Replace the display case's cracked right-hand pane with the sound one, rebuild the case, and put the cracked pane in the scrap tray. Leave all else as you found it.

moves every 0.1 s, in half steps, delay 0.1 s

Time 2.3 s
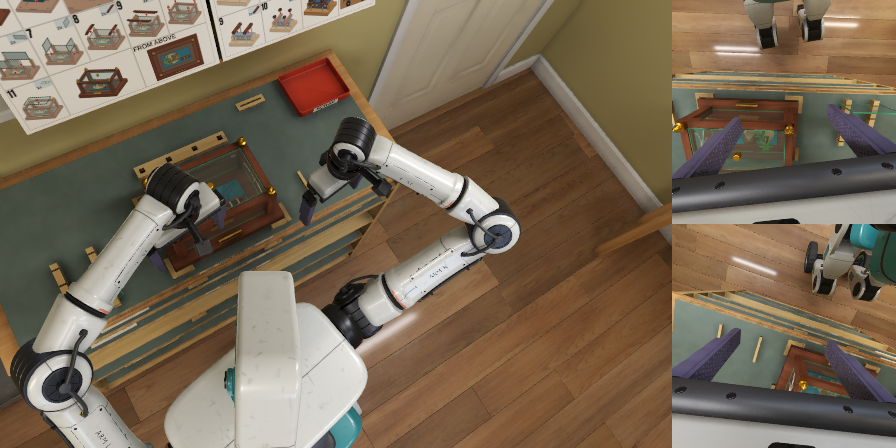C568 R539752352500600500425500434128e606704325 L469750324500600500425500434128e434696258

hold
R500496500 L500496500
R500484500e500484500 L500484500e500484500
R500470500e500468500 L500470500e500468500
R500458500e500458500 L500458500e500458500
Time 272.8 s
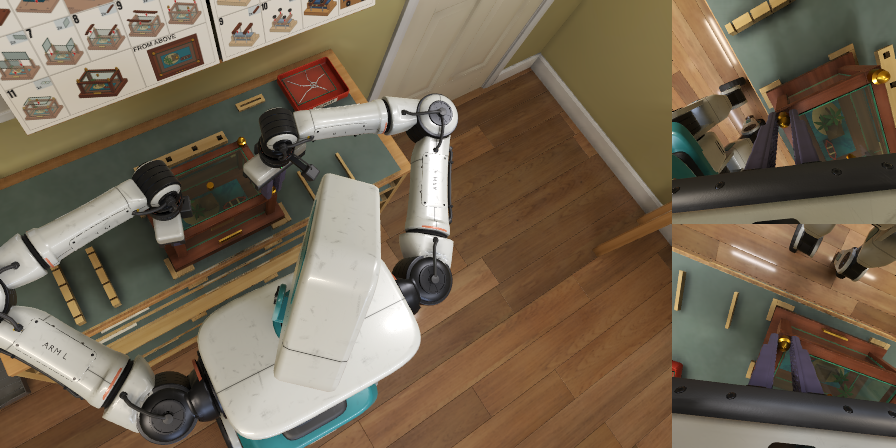C568 R508769364500600500422500437019e582705378 L459769334500600500485500599019e404699282

R500500500500606500500 L500500500500606500500
R500500500500606500500 L500500500500606500500
R500500500500606500500 L500500500500606500500
R500500500502606500500e501480494 L500500500500606500500
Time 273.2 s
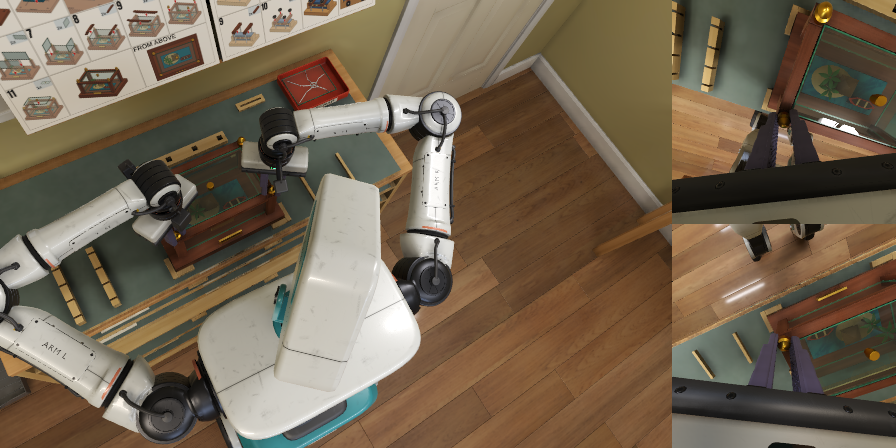C568 R508769364500600499402500522019e582701377 L459769334500600500568500573019e404703283

R500500500502606500500 L500500500500606500500
R500500500500606500500 L500500500500606500500e500506502
R500500500500608500500 L500500500500606500500
R500500500500608500500e499480494 L500500500500608500500
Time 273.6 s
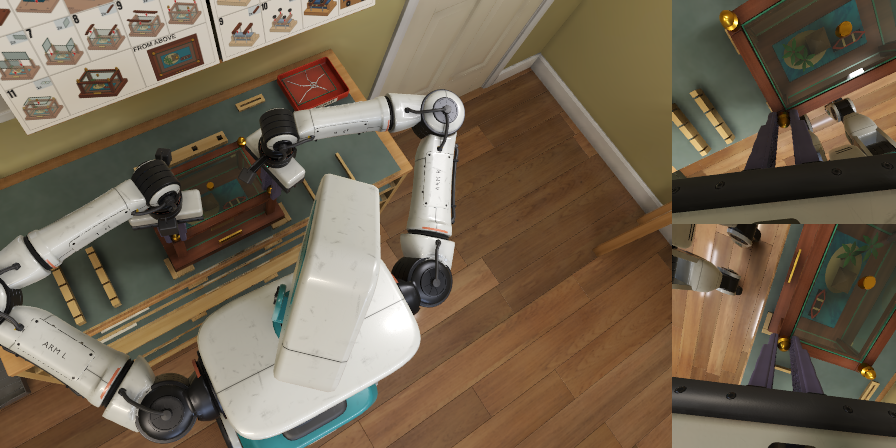C568 R508769364500600500448500585019e582698376 L459769334500600500600500502019e403706284

R500502500500606500500 L500500500500608500500
R500502500500606500500 L500500500500606500500
R500502500500606500500e497478492 L500500500500606500500
R500500500500606498500 L500500500500606500500
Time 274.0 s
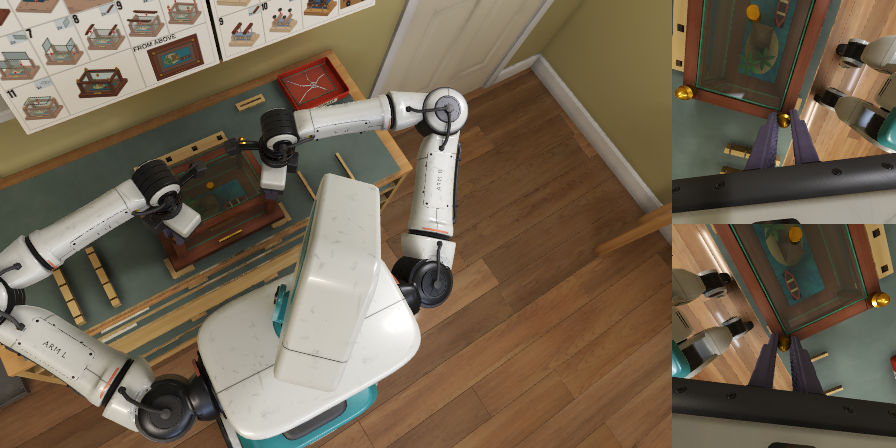C568 R508769364500600500526500597019e582693375 L459769334500600500571500429019e403709285

R500500500500606498500 L500500500500606500500
R500500500500606500500 L500500500500606500500
R500502500500606500500e497478490 L500500500500606500500e500506500
R500502500500606500500 L500500500500608500500
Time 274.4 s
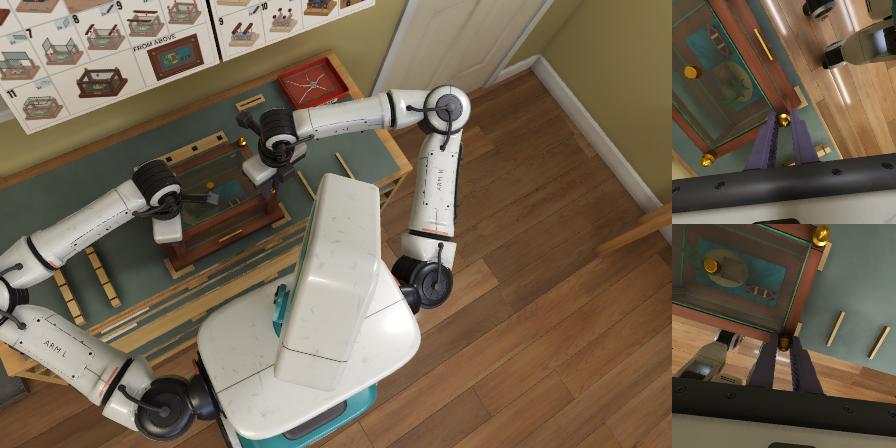C568 R508769364500600500587500549019e582689373 L459769334500600500498500400019e403711285

R500502500500608500500 L500500500500608500500
R500502500500608498500 L500500500500606500500
R500502500500606498500e494472485 L500500500500606500500
R502502500500606500500 L500500500500606500500
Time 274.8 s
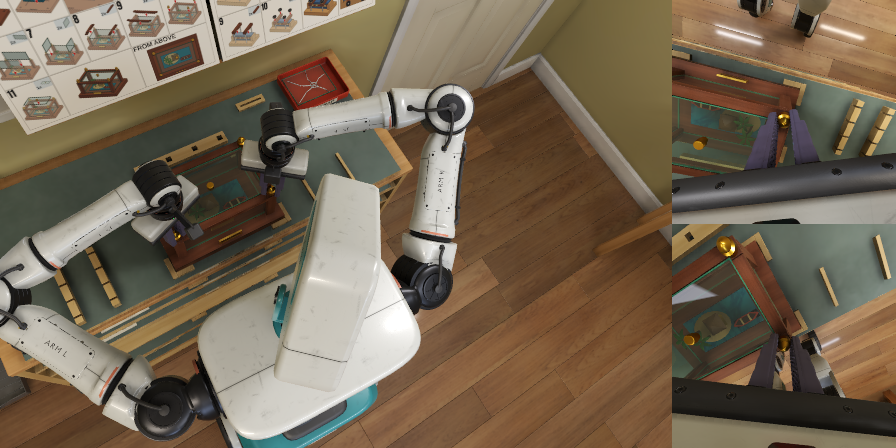C568 R508769364500600500595500470019e581683370 L459769334500600500426500432019e403714286

R502502500500606500500 L500500500500606500500e500502500
R500502500500606500500 L500500500500606500500
R500502500500598498510 L500500500500600500510
R500500500500562498507 L500500500500562500508
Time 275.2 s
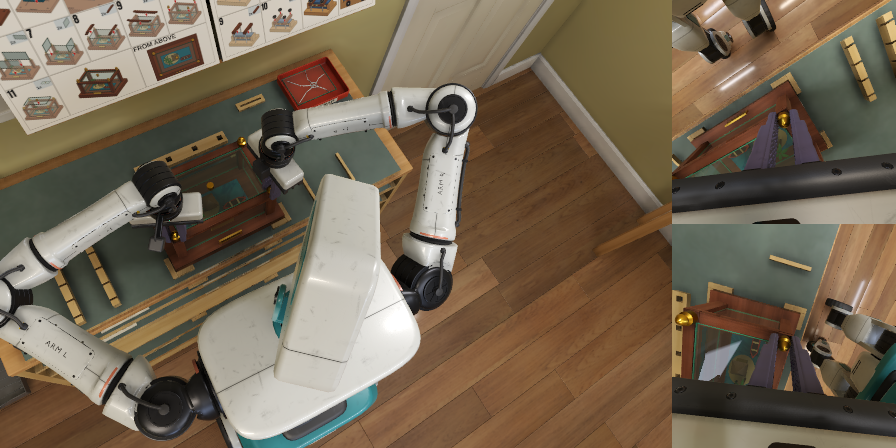C568 R508769364500600500545500411019e580678367 L459770334500600500400500505019e403715286

R502500500498522500500 L500500500500522500500
hold
R500500500500500500500
R498500500
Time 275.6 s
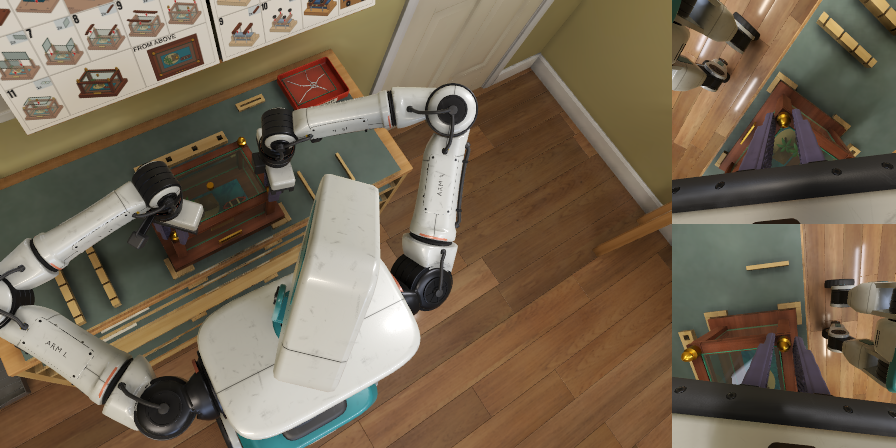C568 R508769364500600499528499404029e580678366 L459770334500600500403500524027e403716286

R498500500500492500500 L500500500500492500500
R500500500500454500500 L500500502500454500500
R500500500500414500500 L500500502500416500500
R500500500500398500500e504522515 L500500500500398500500
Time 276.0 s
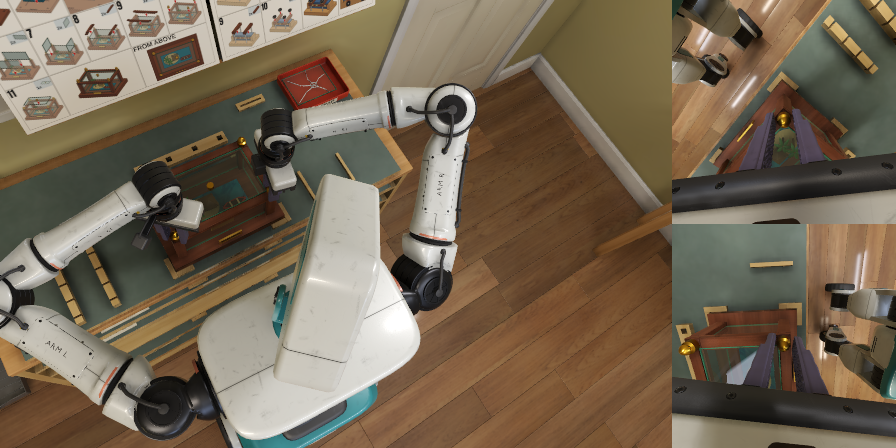C568 R508769364500600500542500409026e580679367 L459770334500600500400500509027e403716286

R500500500500394500500 L502500500500394498500
R500500500500394500500 L500500500500394498500e501484496
R500500500500394500500 L500500500500394500500
R500500500500394502500 L500498500500392500500
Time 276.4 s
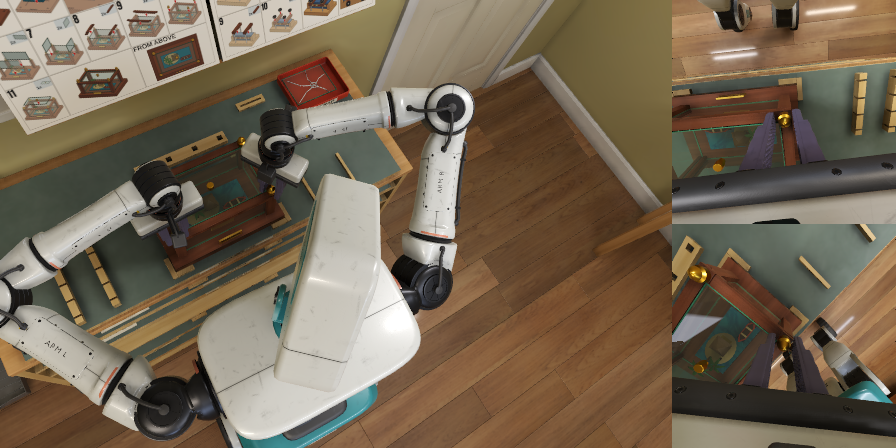C568 R508769364500600500597500475026e581686371 L459770334500600500430500429027e403712285

R500500500500394500500e505520511 L500500498500392500500
R500500500500394500500 L500500500500394500500
R500500500500394500500 L500500500500394500500
R502502502500394500500 L500500500500394498500
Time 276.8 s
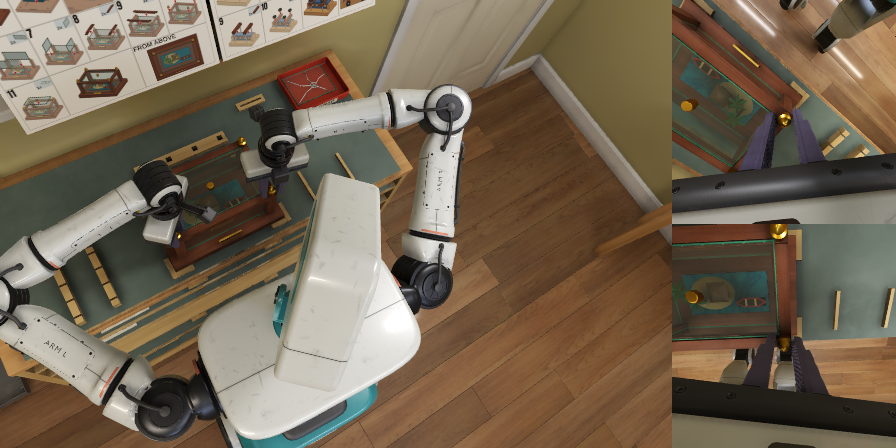C568 R508769364500600500585500553026e582691374 L459769334499600500503500400027e403711285

R500502500500394500500e503516506 L500500500500394498500
R500500500500394500500 L500500500500394500500e501484496
R498498500500394500500 L500500500500394500500
R500500500500394500500 L500500500500394500500
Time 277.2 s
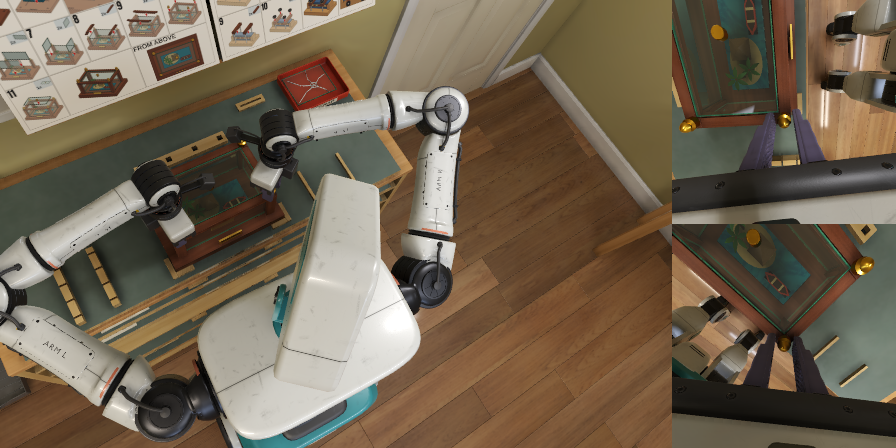C568 R508769364500600500521500598026e582694375 L459769334500600500574500433027e403708284

R500500500500394500500 L500500500500394500500
R500500500500392500500e501514504 L500500500500394500500
R500500500498392500500 L500500500500394500500e503482496
R500500500498394500500 L500500500500392500500
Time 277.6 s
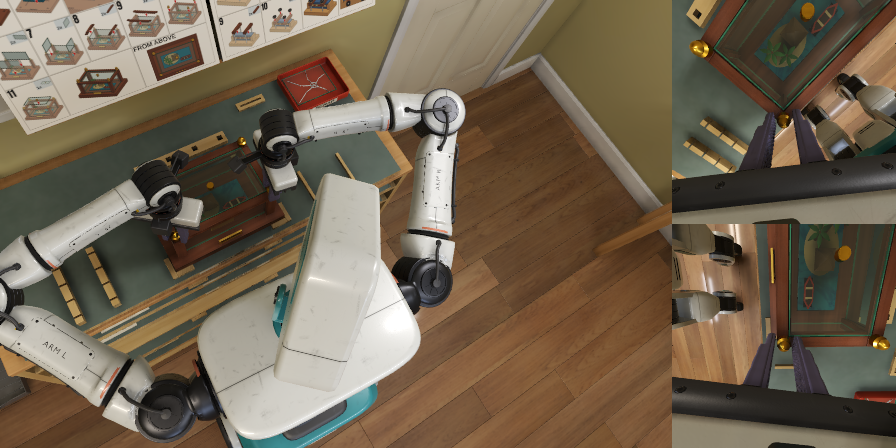C568 R508769364500600500443500582026e582698376 L459770334500600500600500507027e403705284

R500502500500394500500 L500500500500392500500
R500502500500394500500 L500500500500394500500
R500500500500394500500e499514504 L500500500500394500500
R500500500500394500500 L500500500500394500500
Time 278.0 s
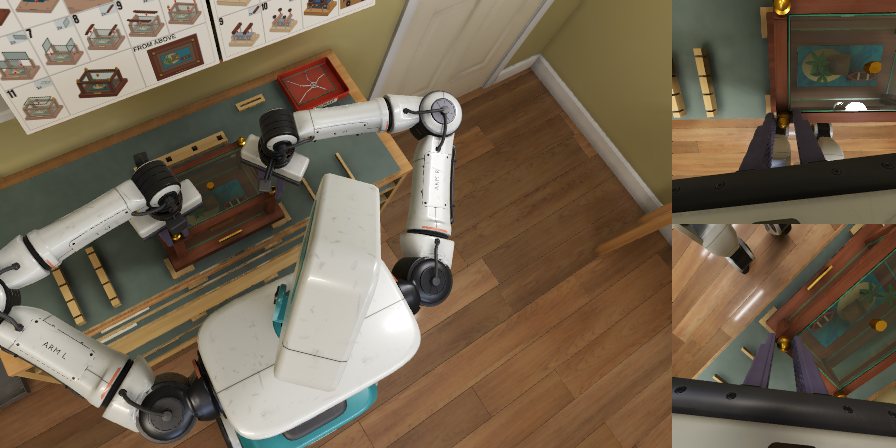C568 R508770364500600500401500517026e582702378 L459769334500600500564500577027e404703283

R500500500500394500500 L500500500500394500500e504480497
R500500500500394500500 L500500500500394500500
R500498500500402500500e500508502 L500500500498402500500
R502500500500438500500 L500500500498438500500
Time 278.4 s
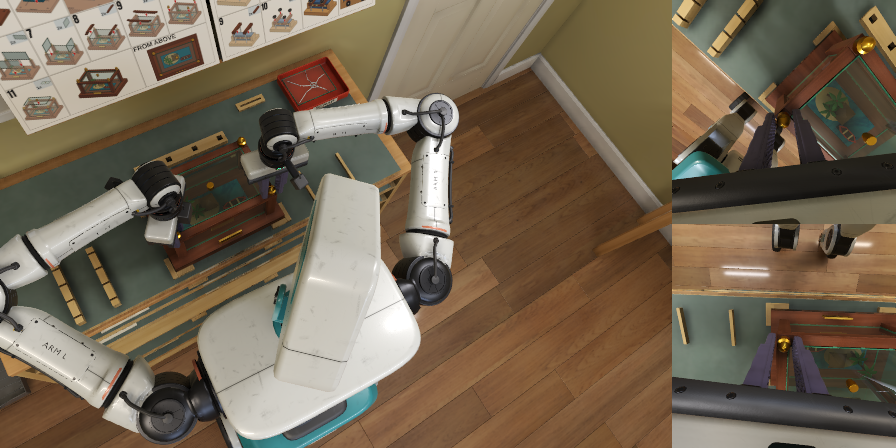C568 R508769364500600500419500441026e582705378 L459770334500600500490500599027e405699282

R500500500500478500500 L500500500500478500500
hold
R500500500500500500474 L500500500500500500474
R500500500
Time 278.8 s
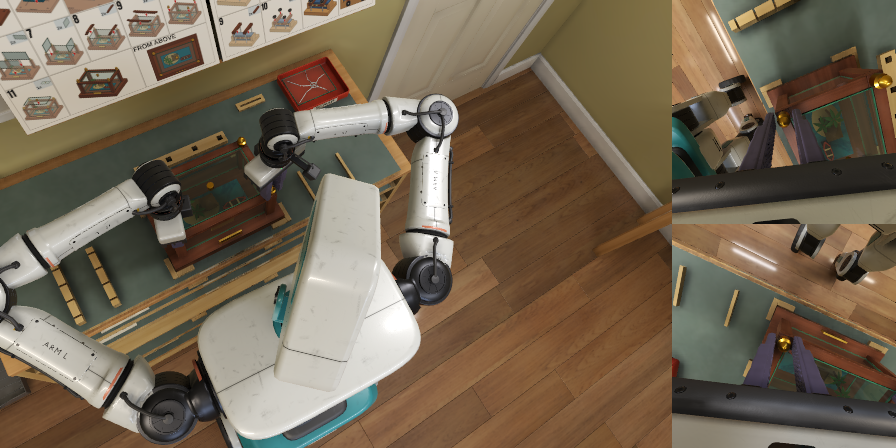C568 R508769364500600500431500427026e582705378 L459770334500600500471500596027e405699282

hold
hold
hold
hold
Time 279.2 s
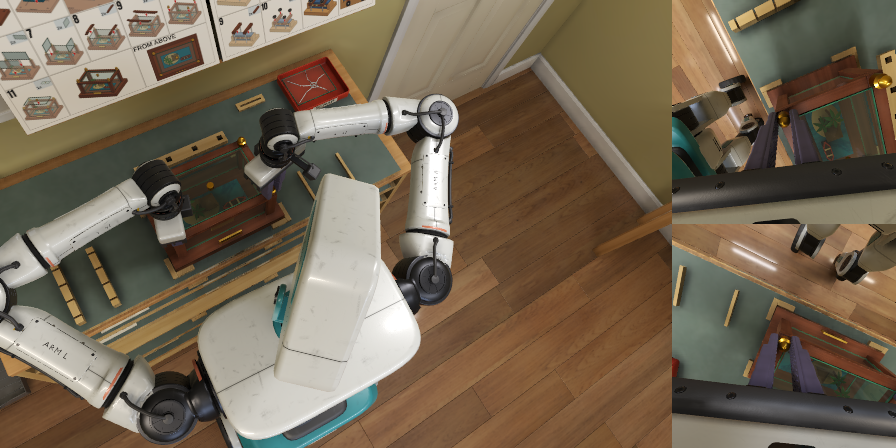C568 R508769364500600500431500427019e582705378 L459770334500600500471500596018e405699282

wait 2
R500500500500546500500 L500500500500546500500
R500500500500590500500 L500500500500590500500
R500500500500604500500e501484496 L500500500500604500500
R500500500500606500500 L500500500500606500500
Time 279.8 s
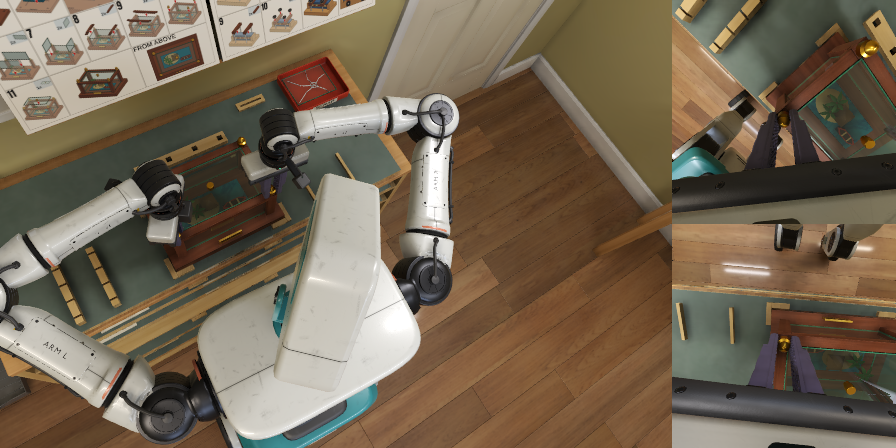C568 R508769364500600500404500472019e582704378 L459770334500600500524500597018e404701283

R500500500500606500500 L500500500500608500500e498510502
R500500500500606500500 L500500500500606500500
R500500500500606500500e501480494 L500500500500606500500
R500500500500606500500 L500500500500606500500
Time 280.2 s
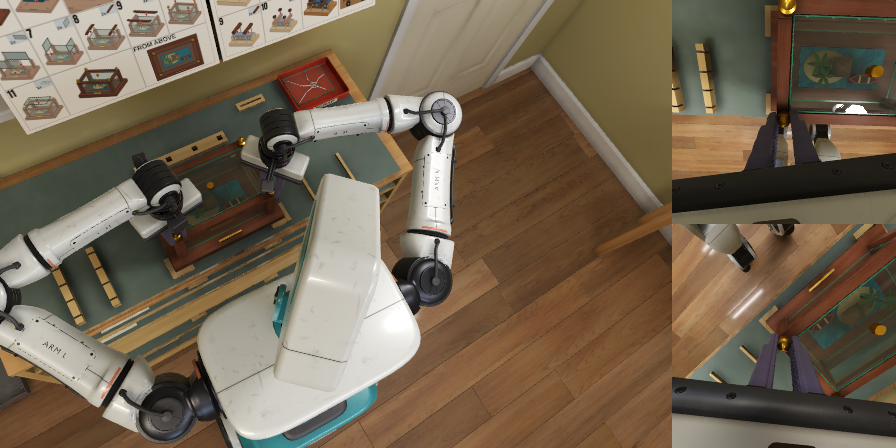C568 R508769364500600500409500541019e582702377 L459770334500600500581500558018e404703284

R500500500500608500500 L500500500500606500500
R500500500500608500500 L500500500500606500500
R500500500500606498500e499480494 L500500500500606500500e498508500
R502500500500606498500 L500500500500608498500
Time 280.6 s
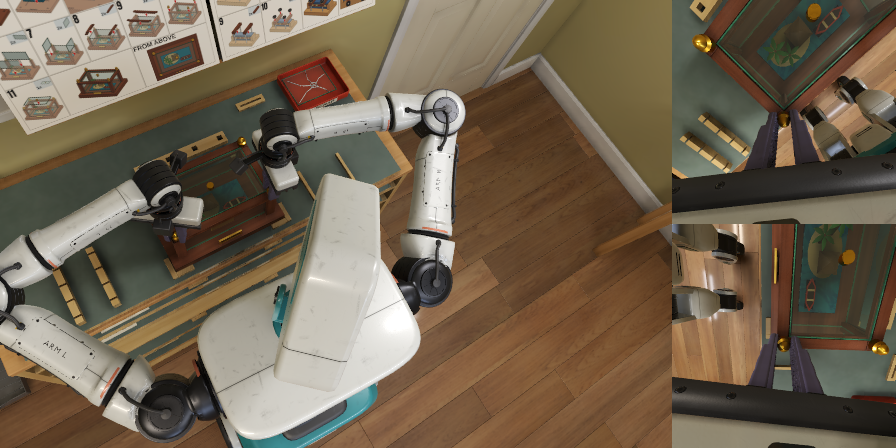C568 R508769364500600500467500594019e582698376 L459770334500600500598500482018e403707284

R502500500500606500500 L500500500500608500500
R502500500500606500500 L500500500500606500500
R500500500500606498500e497476492 L502500500500606500500
R500500500500606498500 L500500500500606500500
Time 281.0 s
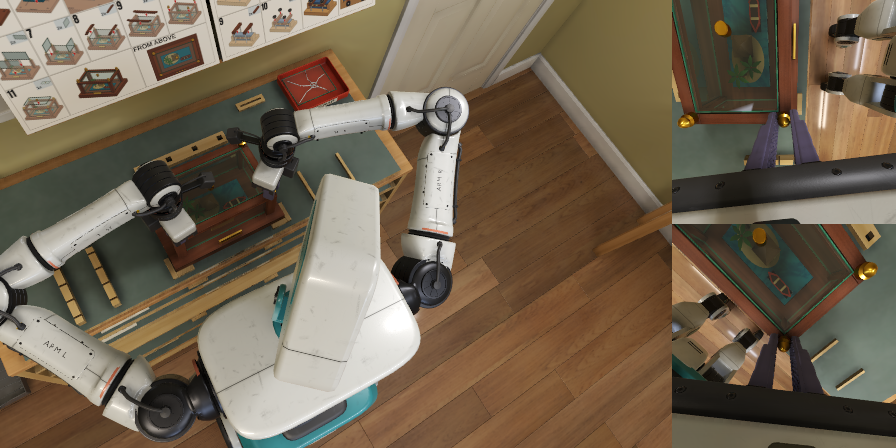C568 R508769364500600500553500585019e582693374 L459770334500600500546500411018e403710285

R500500500500606500500 L500500500500606500500e498506500
R502500500500608500500 L500500500500606500500
R500500500500608500500 L500500500500606500500
R500500500500606498500e494474487 L500500500500608500500
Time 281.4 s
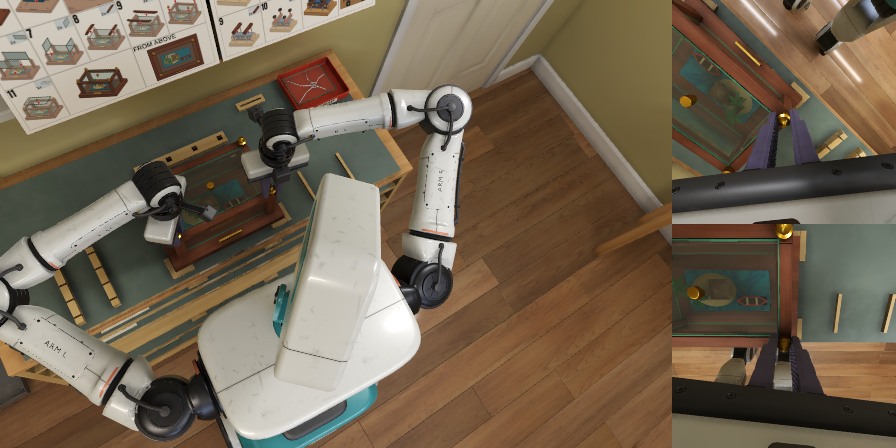C568 R508769364499600500596501529019e582689373 L459770334500600500478500402018e403711285

R500500500500606498500 L500500500500608500500
R500500498500606498500 L500500500500606500500
R500500498500606500500 L500500500500606500500e502502502
R500500498500606500500 L500500500500606500500
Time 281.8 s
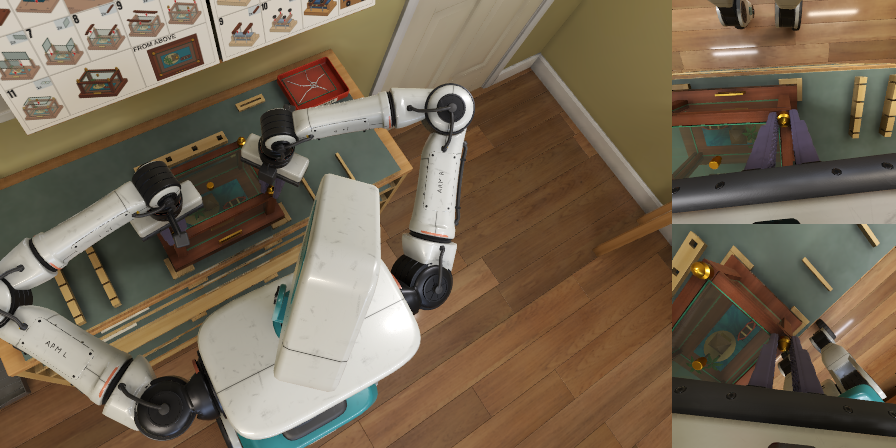C568 R508770364500600500582500443019e581683370 L459770334500600500410500457018e403714286

R500500500500606498500 L500500500500606500500
R500500500498598498510e490472481 L500500500500600500510
R500500500498562500507 L500500500500562500508
R500500498500522500500 L500500500500522500500
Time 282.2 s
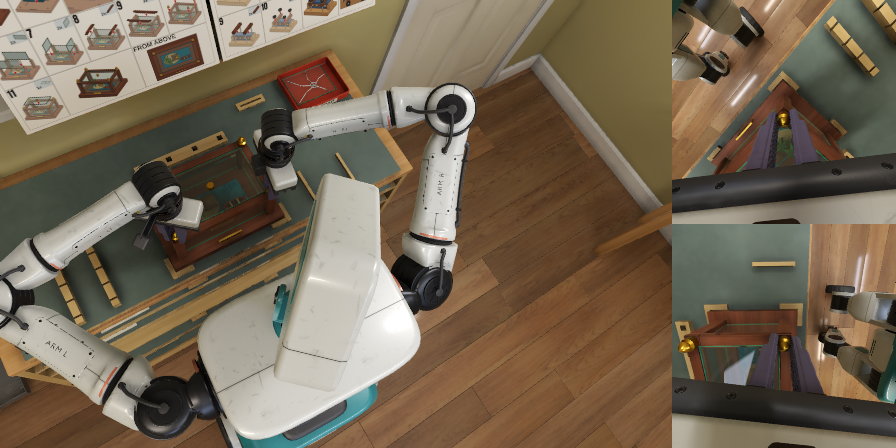C568 R508770364500600500532500405019e580678367 L459770334500600500402500520018e403716286

hold
R500500500500492500500 L500500500500492500500
R500500502500456500500 L500500500500454500500
R500500502500416500500 L500500500500414500500
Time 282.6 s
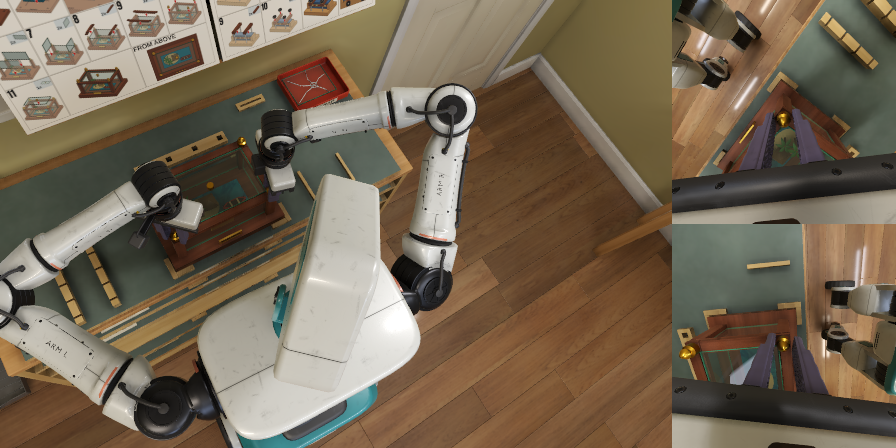C568 R508770364500600500541500409026e580679367 L459770334500600500400500510026e403716286

R500500500500396500500 L500500500500396500500e500486498
R500500500500394500500 L500500500500394500500
R500500500500394500500 L500500500500394500500
R500500500500394500500 L500500500500394500500
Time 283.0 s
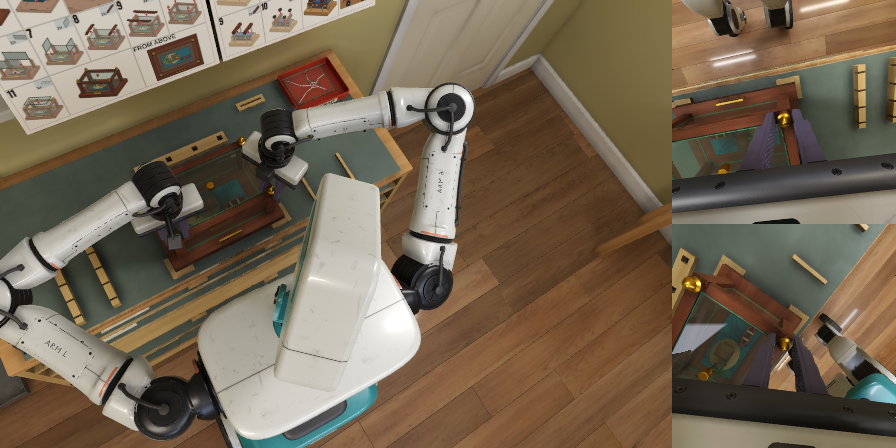C568 R508770364500600500594500466026e581685371 L459770334499600500423500436026e403714286

R500500500500394500500 L500500500500394498500e501486496
R500500500500394500500 L500500500500394498500
R500500500500394500500e505518509 L500500500500394500500
R500502500500394500500 L500500500500394500500
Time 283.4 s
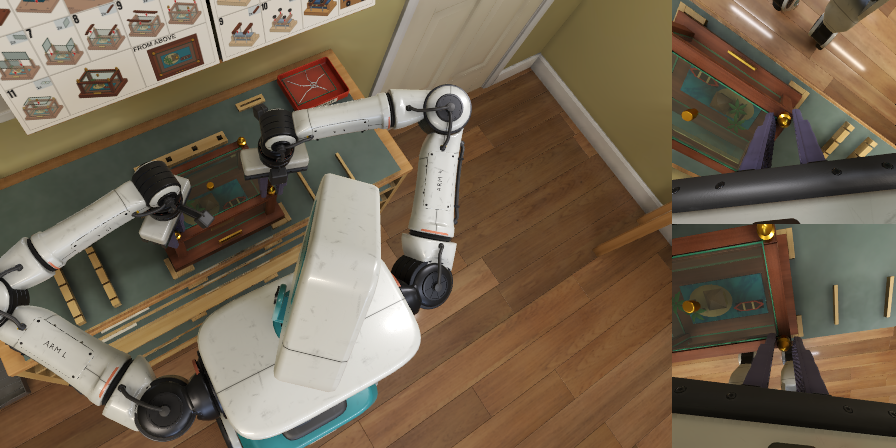C568 R508769364500600500590500544026e582690373 L459770334500600500493500400026e403711285

R500500500500392500500 L500500500500394500500
R500500500500392500500 L500500500500394500500
R500500502500394500500e503516506 L500500500500394500500e501486496
R500500500498394500500 L500500500500392500500
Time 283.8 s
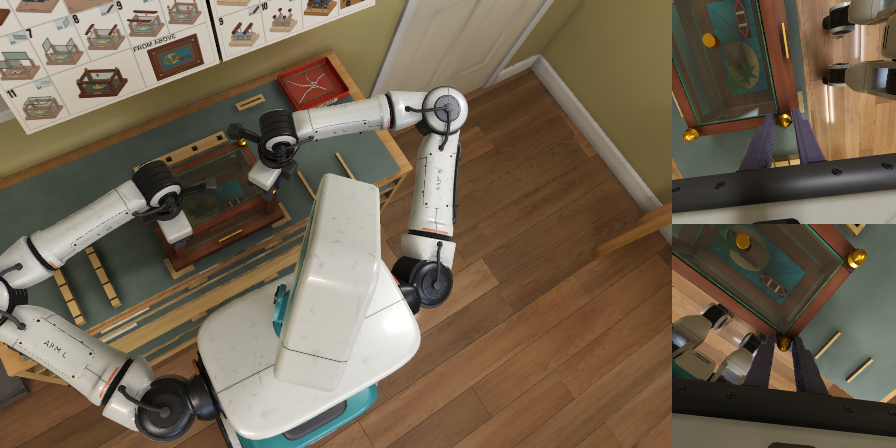C568 R508770364500600500530500595026e582694375 L459770334500600500567500426026e403709285

R500500500498394500500 L500498500500392500500
R500502500500394500500 L500500500500394500500
R500500500500394502500e501514504 L500500500500394500500
R500500500500394500500 L500500498500394500500
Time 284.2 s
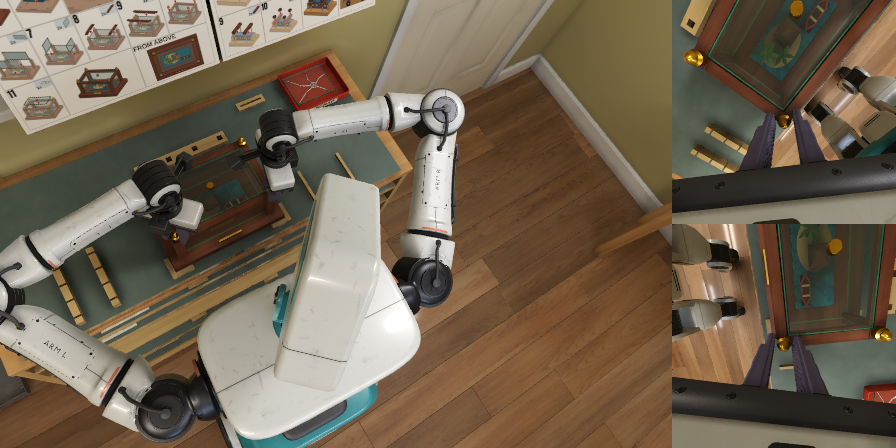C568 R508770364500600500452500588026e582698376 L459770334500600500600500497026e403707284

R500500500500394500500 L500500500500394500500e501482494
R500500500500394500500 L500500500500394500500
R500500500500394500500e499514504 L500500500500394500500
R500500500500394500500 L502500500500394500500
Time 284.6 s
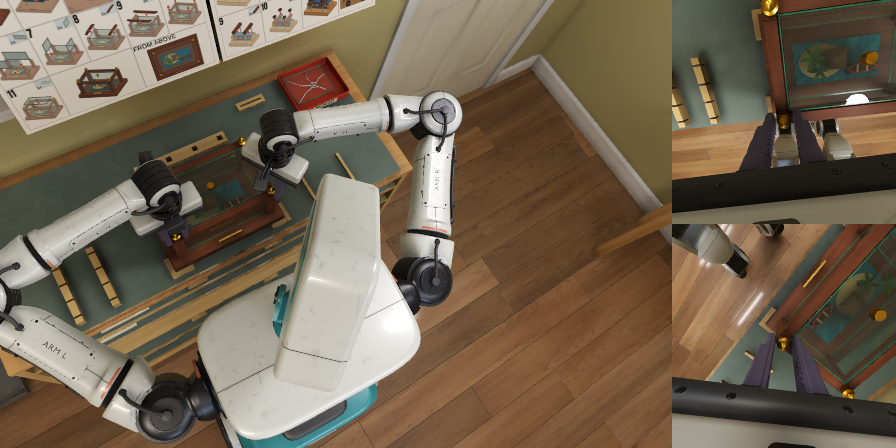C568 R508770364500600500407500536026e582701377 L459770334500600500578500562026e404704283

R500500500500394500500 L500500500500394500500
R500500500500394500500e500508502 L500500500500394500500
R500500500500394500500 L500500500500394500500
R500500500500400500500 L500500500500400502500e506480499
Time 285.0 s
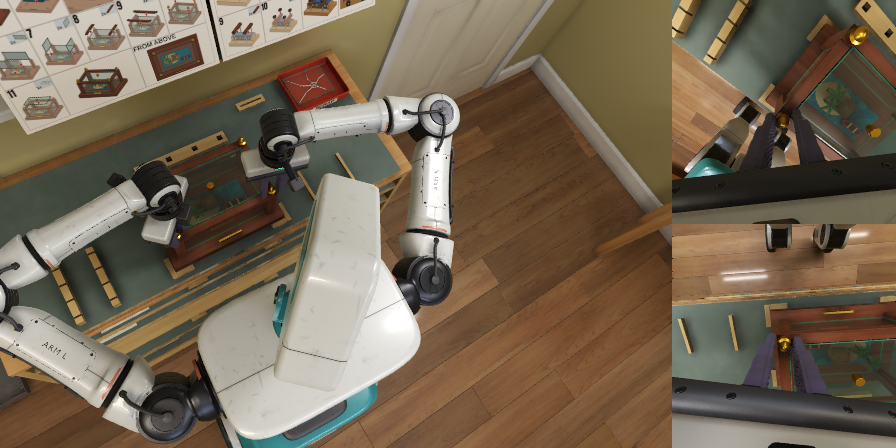C568 R508770364500600500414500449026e582704378 L459770334500600500499500600026e404701283

R500500500500438500500 L500500500500438500500
R500500500500478500500 L500500500500478500500
R500500500
R500500500500500500474 L500500500500500500474
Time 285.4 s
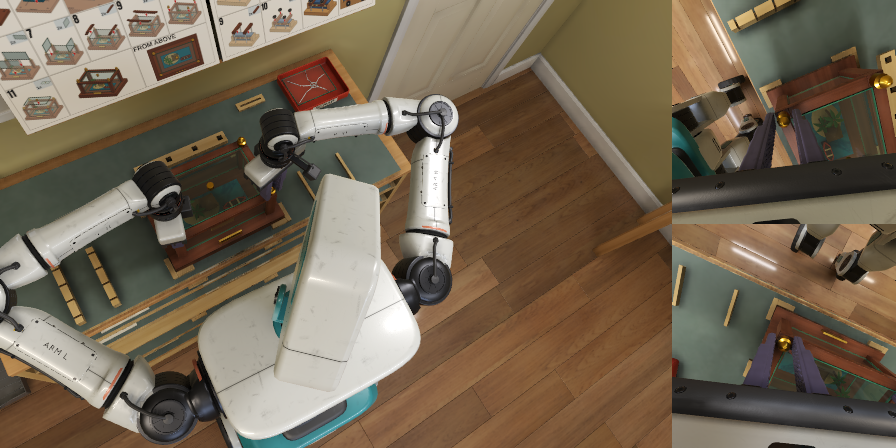C568 R508770364500600500432500427026e582706378 L459770334500600500471500596026e405699282

hold
hold
hold
hold
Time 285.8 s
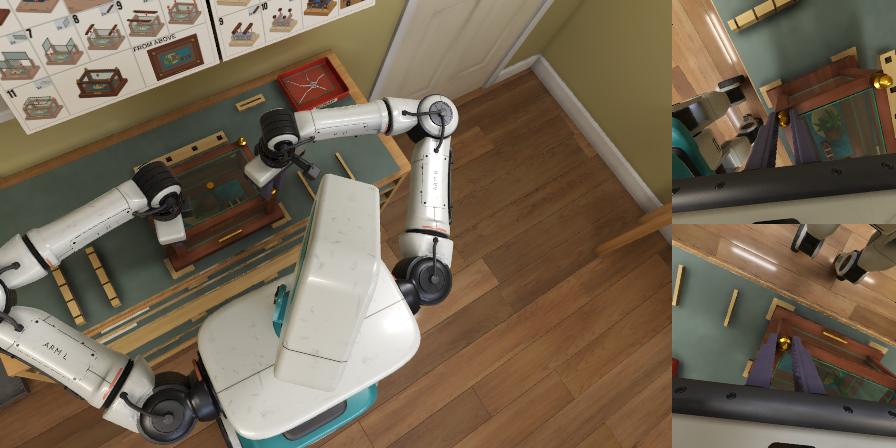C568 R508770364500600500431499427019e582706378 L459770334500600500471500596019e405699282

hold
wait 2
R500500500500546500500 L500500500500546500500
R500500500500590498500 L500500500500590500500
R500500500500604498500e499480496 L500500500500604500500
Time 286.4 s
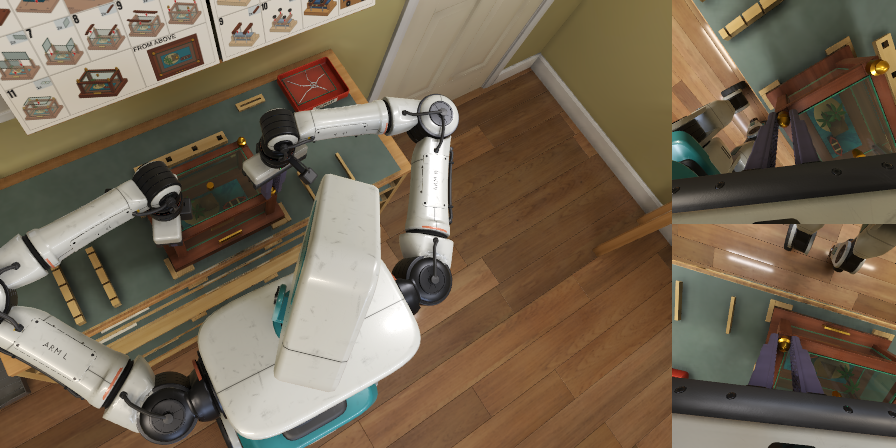C568 R508770364500600500411500454019e582705378 L459770334500600500504500600018e404701283

R500500500500606500500 L500500500500606500500
R502500500500608500500 L500500500500608500500
R502500500500606500500 L500500500500606500500e498510502
R500500500500606500500 L500500500500606500500
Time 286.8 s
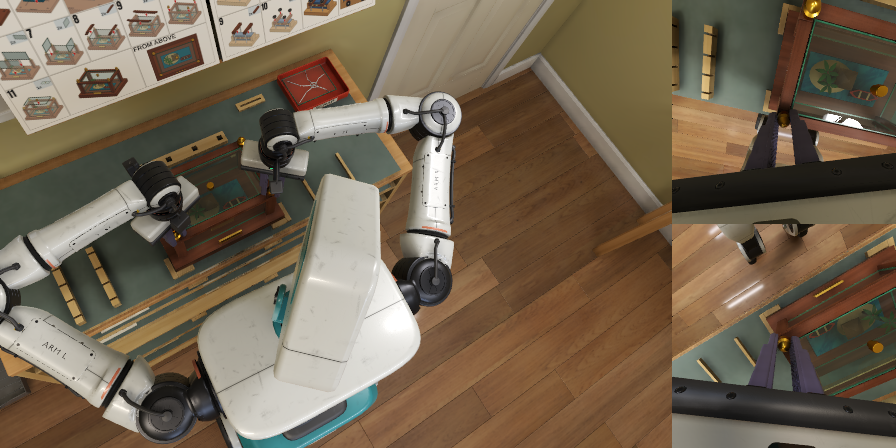C568 R508770364500600500405500531019e583702377 L459770334500600500575500566018e404704283

R500500500500606498500 L500500500500606500500
R500500500500606498500e499478494 L500500502500606500500
R502500500500606500500 L500500502500606500500
R502500500500606500500 L500500500502608500500
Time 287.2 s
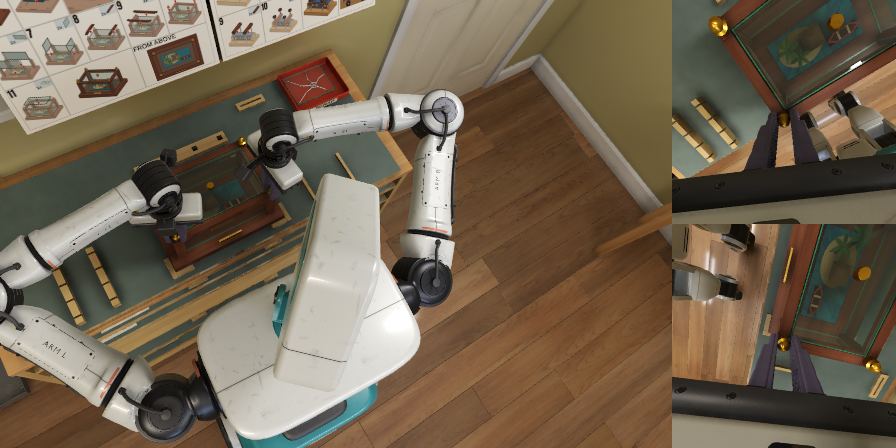C568 R508770364500600500448500585019e582699377 L459770334500600500600500502018e403706284

R500500500500608500500 L500500500502608500500e500504500
R500500500500608498500 L500500500500606500500
R500500500500606498500e497480494 L500500502500606500500
R500500500500606500500 L500500502500606500500
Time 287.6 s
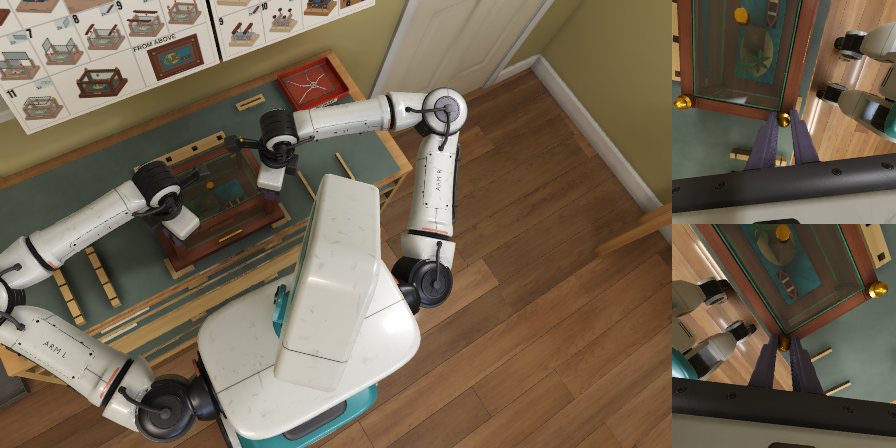C568 R508770364500600500526500597019e582695375 L459770334500600500571500429018e403708284

R500500500500606500500e499474490 L500500500500606500500
R500500500500606500500 L502500500500606500500
R500500500500606500500 L500500500500608500500
R500500500500606500500 L500500500500608500500
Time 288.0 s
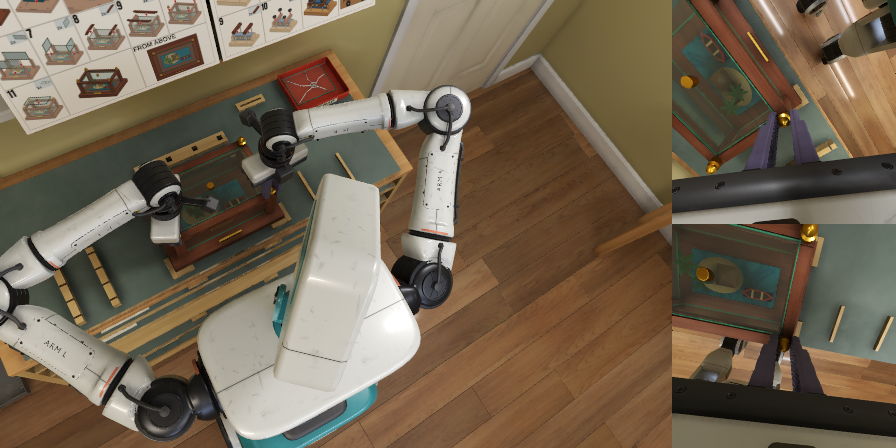C568 R508770364500600500592500539019e582689373 L459770334500600500488500401018e403712285

R500500500500606500500 L500500500500606500500
R500500500500606500500e496474487 L500500500500606500500e500504500
R500500500500606498500 L500500500500606500500
R500500500500608498500 L500500500500606500500
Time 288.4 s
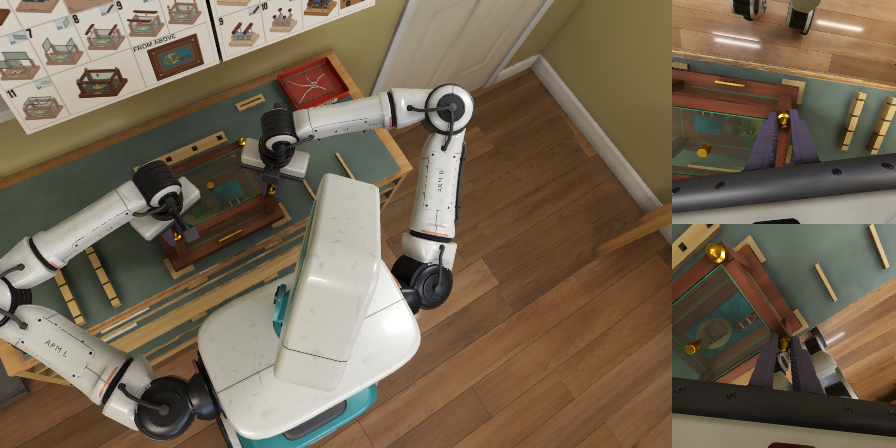C568 R508770364500600500592500461019e581685371 L459770334500600500420500440018e403714286

R500500500500608500500 L500500500500606500500
R500500500500606500500 L500500500500606500500
R500500500500598500510e490472483 L500500500500600500510
R500500500500562500507 L500500500500562500508
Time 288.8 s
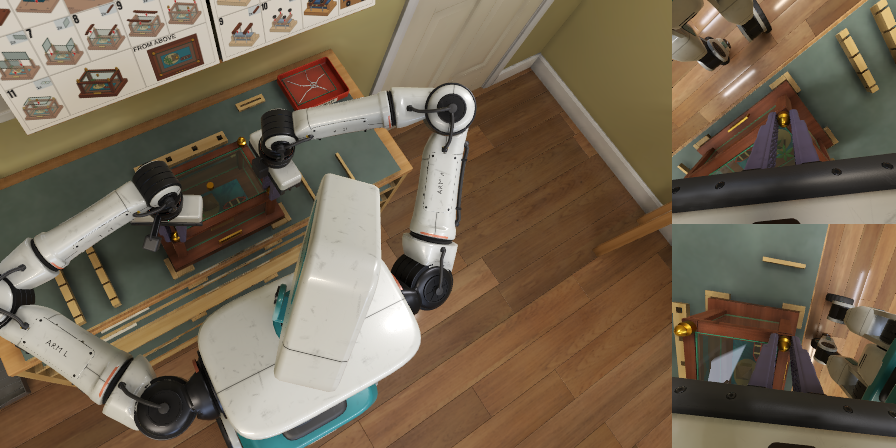C568 R508770364500600500537500407019e580679367 L459770334500600500401500514018e403716286

L500500500500522500500
hold
hold
hold
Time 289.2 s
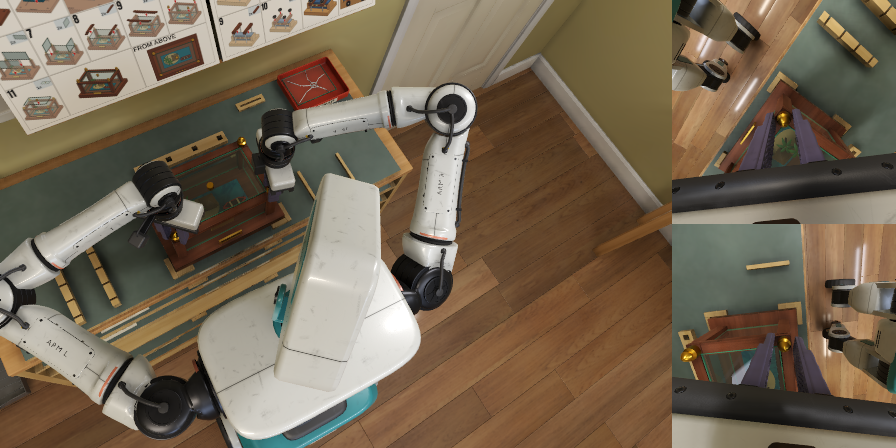C568 R508770364500600500529500404026e580678367 L459770334500600500403500524026e403717286

R500500498500494500500 L500500500500492500500
R500500500500456500500 L500500500500456500500
R500500500500414500500 L500500500500416500500e499486496
R502502500500398500500 L500500500500396500500
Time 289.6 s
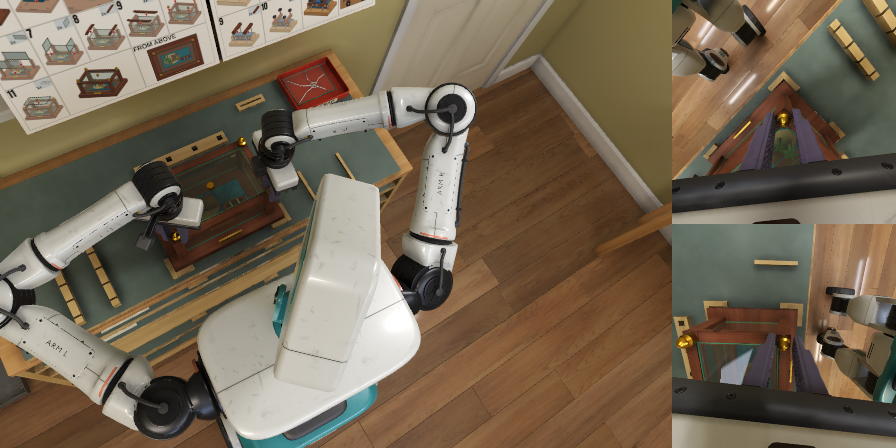C568 R508770364500600500558500419026e580681369 L459770334500600500400500491026e403715286

R502500500500394500500 L500498500500394500500
R500500500500394500500 L500500498500394500500
R498500502500394500500 L500500500500394500500
R500500502500394500500e503518508 L500500500500394498500e499488496
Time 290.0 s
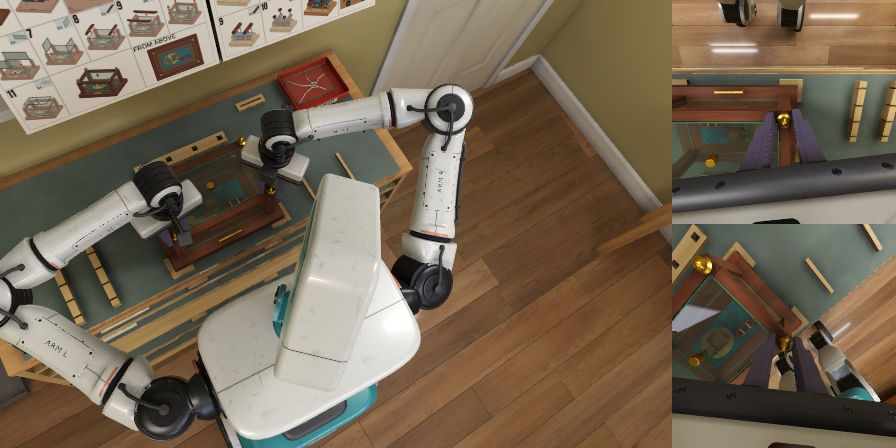C568 R508770364500600499599500485026e581687372 L459770334499600500437499422026e403714286

R500500500500394500500 L500500500500392498500
R500500498500394500500 L500500500500392500500
R500500500500394502500 L500500500500394500500
R500500502500394502500e505520509 L500500500500394500500
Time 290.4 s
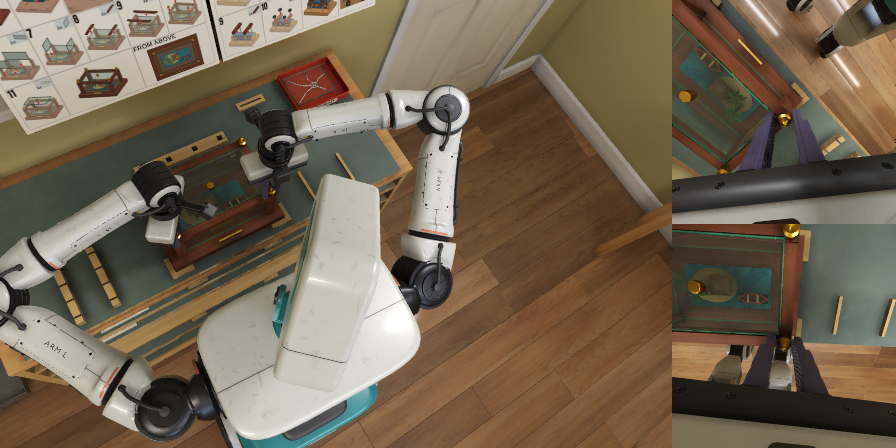C568 R508770364500600500579500561026e582692374 L459770334500600500513500401026e403711285

R500500500500394500500 L500500500500394500500
R500500500500394500500 L500500500500394500500e501484496
R500502500500394500500 L500500500500394500500
R500500500500394500500e501516506 L500498500500394500500
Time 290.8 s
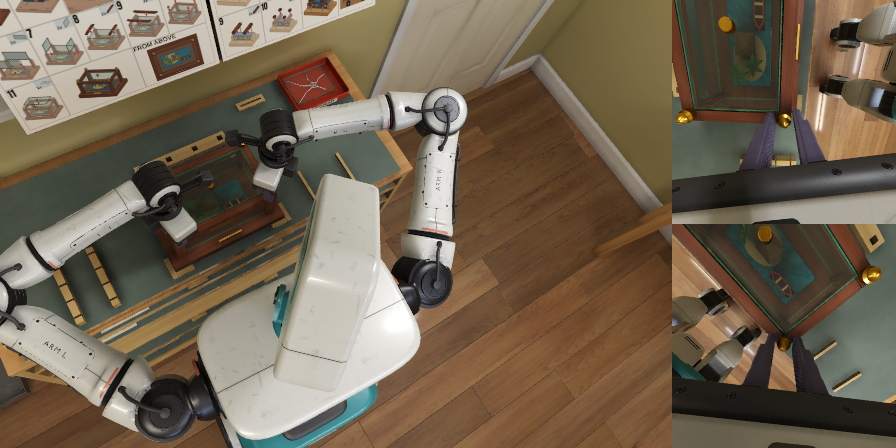C568 R508770364500600500511500599026e582696376 L459770334500600500581500441026e403708284

R500500500500392500500 L500500500500394500500
R500500500500392500500e501512504 L500500500500394500500
R500500500500394500500 L502500500500394500500
R500500500500394500500 L500500500500394500500
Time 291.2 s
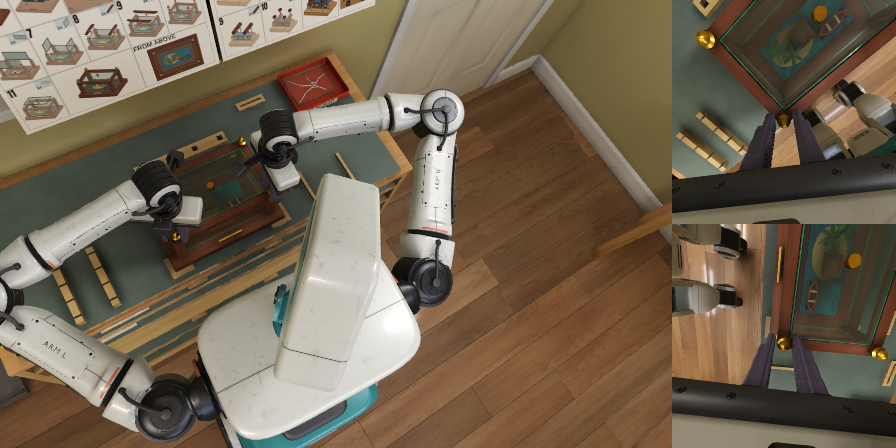C568 R508770364500600500444500583026e582698377 L459770334500600500600500507026e403707284

R500500500500394500500 L500500500500394500500e503482496
R500500500500394500500 L500500500500392500500
R500500500500394500500e500510502 L500500500500394500500
R500500500500394500500 L500500500500394500500
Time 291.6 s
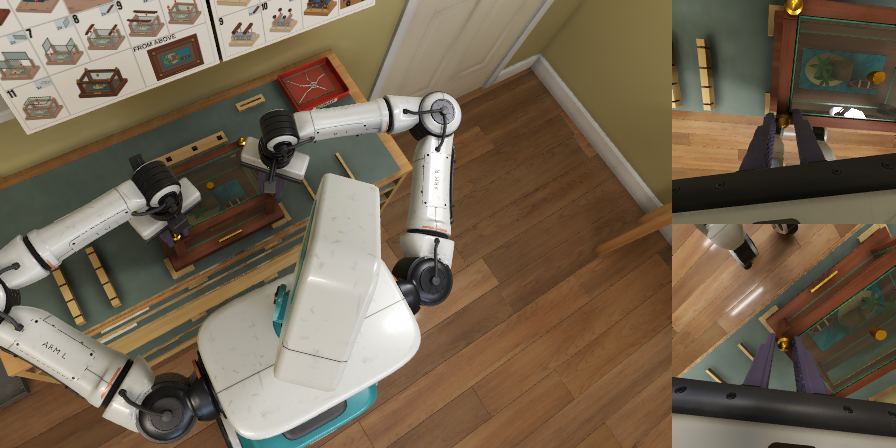C568 R508770364500600500401500517026e582702378 L459770334500600500564500577026e404704283

R500500500500394500500 L500500500500394500500
R500500500500394500500 L500500500500394500500
R500500500500400500500e498510502 L500500500498400500500e504480499
R500502500500438498500 L500500500500438500500
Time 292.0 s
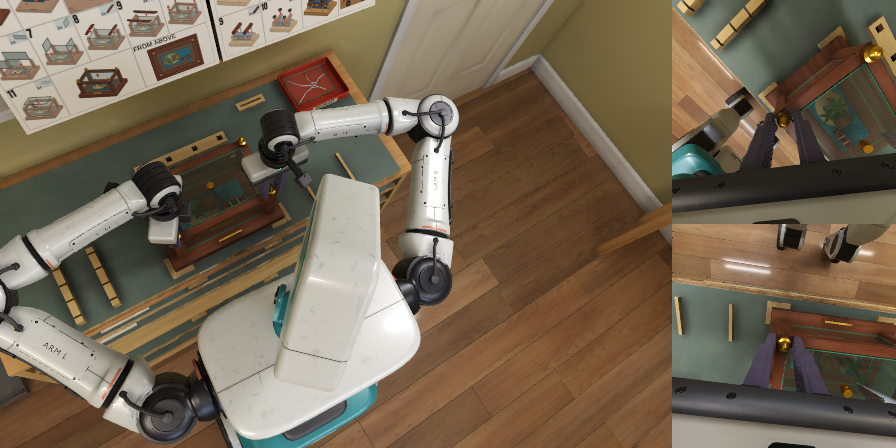C568 R508770364499600500419499441026e582705378 L459770334500600500490500599026e404701283

R500500500 L500500500500478500500
R500500500500498500500
R500500500500500500474 L500500500500500500474
R500500500
